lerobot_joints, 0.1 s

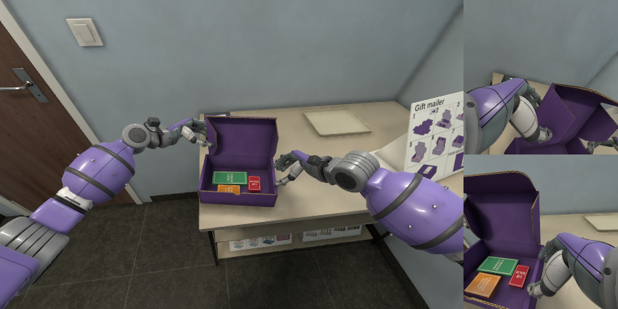R joints 55 49 -49 108 48 -46 63, 514 -109 906, -1 58 -81, 100 -4 -4, 57, tips 18 11 124, 21 83 125, 4 82 125, -12 83 122. L joints 53 36 -29 82 92 -40 23, 599 115 971, 3 -91 -42, -100 -3 0, 47, tips 15 -12 124, 20 -77 124, 4 -70 125, -13 -74 122. Torso joints 467. Base. Camera 148 7 1357, 70 6 -71, 9 -100 0
{"right_j1.pos": 55.1, "right_j2.pos": 49.3, "right_j3.pos": -49.4, "right_j4.pos": 107.6, "right_j5.pos": 48.0, "right_j6.pos": -45.9, "right_j7.pos": 62.9, "right_grip.pos": 59, "right_thumb_x.pos": 18.2, "right_thumb_y.pos": 10.6, "right_thumb_z.pos": 123.9, "right_index_x.pos": 21.1, "right_index_y.pos": 82.5, "right_index_z.pos": 125.3, "right_middle_x.pos": 3.7, "right_middle_y.pos": 81.9, "right_middle_z.pos": 125.0, "right_ring_x.pos": -12.4, "right_ring_y.pos": 82.9, "right_ring_z.pos": 121.9, "left_j1.pos": 53.1, "left_j2.pos": 36.0, "left_j3.pos": -28.9, "left_j4.pos": 82.3, "left_j5.pos": 91.9, "left_j6.pos": -40.2, "left_j7.pos": 23.0, "left_grip.pos": 49, "left_thumb_x.pos": 14.6, "left_thumb_y.pos": -12.0, "left_thumb_z.pos": 124.0, "left_index_x.pos": 20.3, "left_index_y.pos": -77.0, "left_index_z.pos": 124.4, "left_middle_x.pos": 3.6, "left_middle_y.pos": -70.5, "left_middle_z.pos": 124.7, "left_ring_x.pos": -12.6, "left_ring_y.pos": -74.0, "left_ring_z.pos": 122.3, "t1.pos": 467.5, "forward.pos": 0.0, "left.pos": 0.0, "turn_left.pos": 0.0}

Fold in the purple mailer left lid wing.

{"right_j1.pos": 54.6, "right_j2.pos": 48.5, "right_j3.pos": -49.9, "right_j4.pos": 107.0, "right_j5.pos": 46.7, "right_j6.pos": -45.8, "right_j7.pos": 63.1, "right_grip.pos": 57, "right_thumb_x.pos": 15.3, "right_thumb_y.pos": 13.1, "right_thumb_z.pos": 124.3, "right_index_x.pos": 21.3, "right_index_y.pos": 81.9, "right_index_z.pos": 125.5, "right_middle_x.pos": 3.7, "right_middle_y.pos": 81.2, "right_middle_z.pos": 125.1, "right_ring_x.pos": -12.9, "right_ring_y.pos": 82.6, "right_ring_z.pos": 121.1, "left_j1.pos": 52.8, "left_j2.pos": 36.7, "left_j3.pos": -27.7, "left_j4.pos": 81.3, "left_j5.pos": 93.9, "left_j6.pos": -41.5, "left_j7.pos": 20.8, "left_grip.pos": 87, "left_thumb_x.pos": 15.6, "left_thumb_y.pos": 12.0, "left_thumb_z.pos": 122.0, "left_index_x.pos": 21.3, "left_index_y.pos": -89.0, "left_index_z.pos": 125.4, "left_middle_x.pos": 3.6, "left_middle_y.pos": -89.5, "left_middle_z.pos": 125.7, "left_ring_x.pos": -12.6, "left_ring_y.pos": -90.0, "left_ring_z.pos": 121.3, "t1.pos": 467.0, "forward.pos": 0.0, "left.pos": -0.2, "turn_left.pos": 0.0}
